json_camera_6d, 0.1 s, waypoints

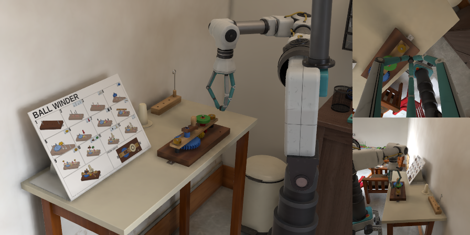R 177 -41 1843, -1 91 42, 94 16 -32, 13, tips 0 -13 199, 10 6 199, -12 7 199. Base. Camera 869, 1 -90 -43
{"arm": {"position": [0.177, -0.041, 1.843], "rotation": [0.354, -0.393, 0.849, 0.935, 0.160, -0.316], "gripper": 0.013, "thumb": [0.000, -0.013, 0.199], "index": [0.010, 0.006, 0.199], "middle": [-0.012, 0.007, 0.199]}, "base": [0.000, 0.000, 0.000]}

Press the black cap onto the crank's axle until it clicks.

{"arm": {"position": [0.118, -0.047, 1.785], "rotation": [0.634, -0.321, 0.703, 0.773, 0.277, -0.571], "gripper": 0.000, "thumb": [0.000, -0.007, 0.197], "index": [0.003, 0.002, 0.196], "middle": [-0.004, 0.002, 0.197]}, "base": [0.000, 0.000, 0.000]}
